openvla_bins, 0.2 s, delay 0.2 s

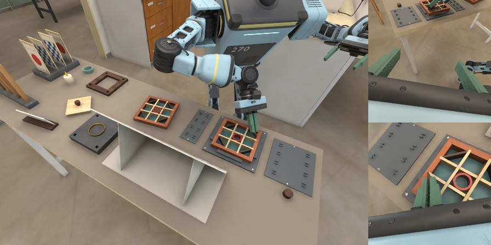R 275 26 733, 19 98 10, -96 20 -19, 4. L 680 -264 808, -71 70 6, -48 -54 69, 110. Base. Camera 623, 1 -66 -75

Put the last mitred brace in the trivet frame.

128 130 131 128 128 128 0 128 128 128 128 128 128 255 128 128 128
